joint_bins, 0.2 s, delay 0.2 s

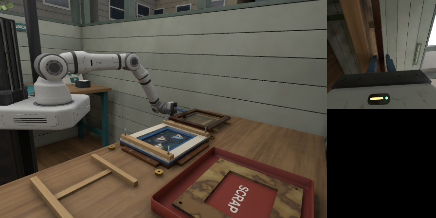R joints -36 80 69 -98 85 59, 725 209 27, 71 -70 0, 0 -1 100, 24. Torso joints 521. Base. Camera 466 -892 351, 11 96 -26, 99 -10 5

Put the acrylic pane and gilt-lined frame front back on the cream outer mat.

128 128 128 128 128 128 0 128 128 128 128
